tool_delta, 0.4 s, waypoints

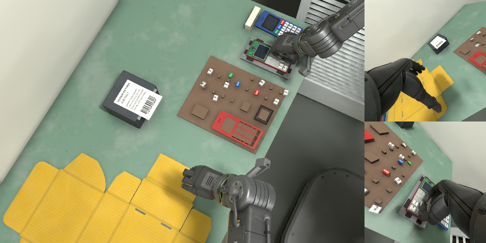R 179 1170 545, 9 100 -2, -83 9 54, 0, tips 14 29 91, 15 48 92, 5 37 58, -8 34 52, -17 34 46. L -29 998 168, 0 100 0, 88 0 -48, 81, tips 13 10 103, 18 -89 104, 3 -90 105, -11 -90 102, -24 -88 86. Camera 2010, -9 95 30, 100 9 0

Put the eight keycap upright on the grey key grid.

R495499515501499500499t500503499i500498498m500500501r500500500l500500500 L499500501500500500500
